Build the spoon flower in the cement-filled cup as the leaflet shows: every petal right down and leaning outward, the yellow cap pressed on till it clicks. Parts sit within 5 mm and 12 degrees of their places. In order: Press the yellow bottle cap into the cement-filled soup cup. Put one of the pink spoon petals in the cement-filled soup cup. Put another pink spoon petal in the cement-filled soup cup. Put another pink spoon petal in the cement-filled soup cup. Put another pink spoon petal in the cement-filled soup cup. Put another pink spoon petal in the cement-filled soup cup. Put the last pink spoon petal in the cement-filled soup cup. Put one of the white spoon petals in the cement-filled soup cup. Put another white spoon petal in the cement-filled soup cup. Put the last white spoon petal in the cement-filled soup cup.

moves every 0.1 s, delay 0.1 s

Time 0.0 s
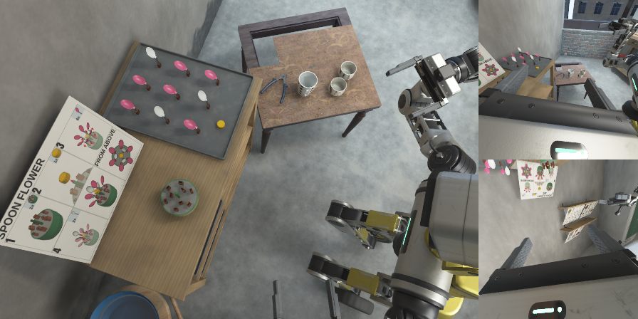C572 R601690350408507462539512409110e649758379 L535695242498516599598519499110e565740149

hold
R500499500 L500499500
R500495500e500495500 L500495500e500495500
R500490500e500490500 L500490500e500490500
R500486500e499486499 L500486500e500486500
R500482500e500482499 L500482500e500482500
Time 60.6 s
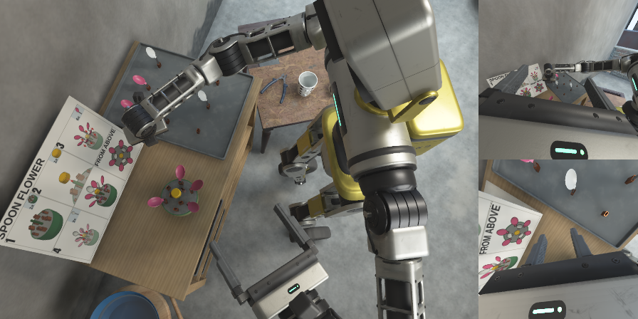C572 R433745348490597521589500546046e495693382 L503634266448516584585519549110e576678201

R467509541507470507500
R467509540506471507500
R467509540505473507500
R468510539504477507500
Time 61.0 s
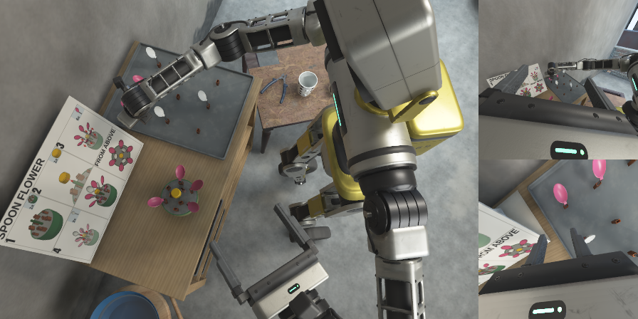C572 R418749367470593522560500580046e495693394 L503634266448516584585519549110e576678201

R472511534502482505500
R480512525501488504500
R488509515501493503500
R495505506
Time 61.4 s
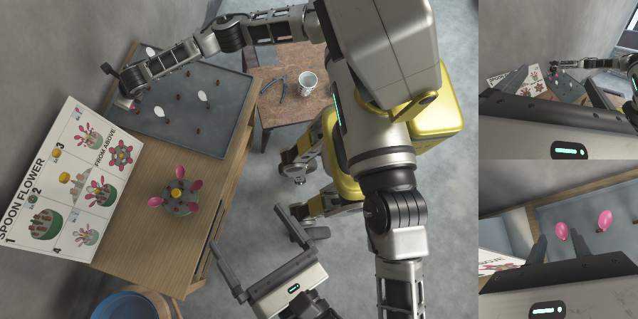C572 R407754382457589516535500594046e496693399 L503634266448516584585519549110e576678201

hold
hold
hold
R500511500
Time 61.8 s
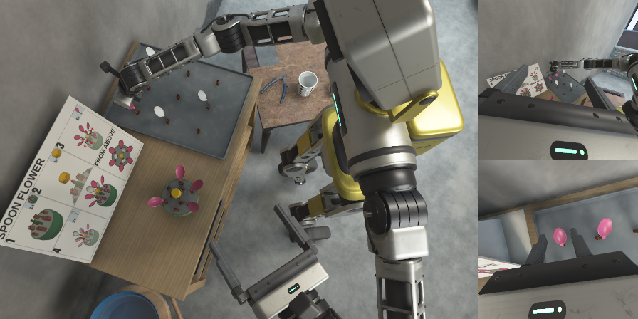C572 R405755383456588515533500595046e496693399 L503634266448516584585519549110e576678201

R499521500
R500522499
R500517499
R500512500
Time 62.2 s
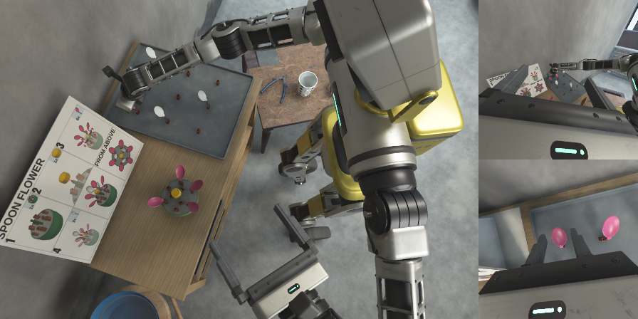C572 R405762383456589515533500594046e496695395 L502634266448516584585519549110e576678201

R500507500
R500503500
hold
hold
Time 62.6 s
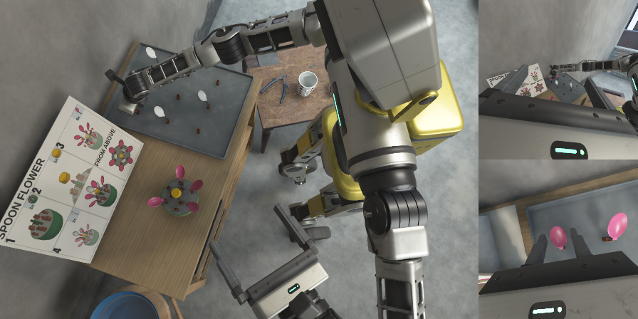C572 R405765383456588516533500594046e496695392 L503634266448516584585519549110e576678201

R500500500500500500460
R500500500500500500460
R500500500500500500460
R500500500500500500490
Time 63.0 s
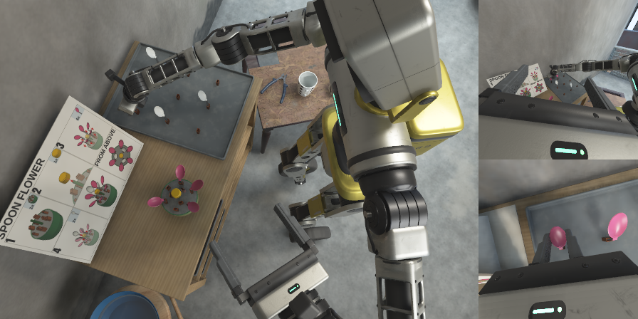C572 R405765383456588516533500594028e496695392 L503634266448516584585519549110e576678201

R500500500500500500490
R500500500500500500490
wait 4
R500495500
R500489500
R500482500e499493513
R501477498e498491515
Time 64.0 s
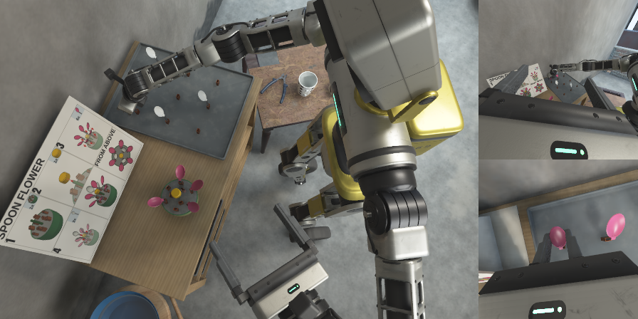C572 R405763383456588516533500594027e496695394 L503634266448516584585519549110e576678201

R505475490500497499500
R511477478500493499500
R516480466500488500500
R520485458500483501500
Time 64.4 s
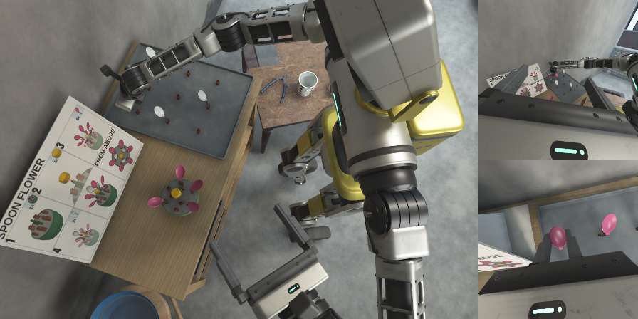C572 R407753378456589513528500596027e497692401 L503634266448516584585519549110e576678201

R522488455500479500500
R522489453500477500500
R522489453499475500500e500499503
R522489453499473500500e498497501
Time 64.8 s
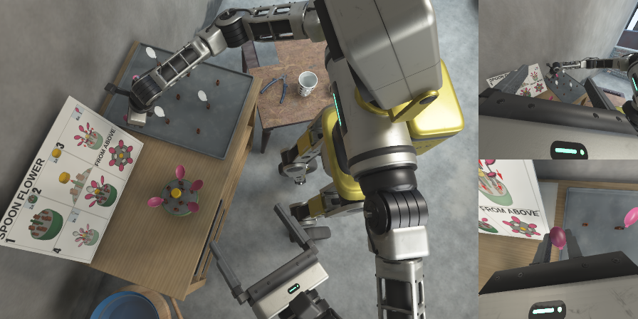C572 R416747359453588500498499600027e498694404 L503634266448516584585519549110e576678201

R522488454500472500500e498497497
R522488452500471501500e497498493
R522489452499471501500e496497491
R523490453499471500500
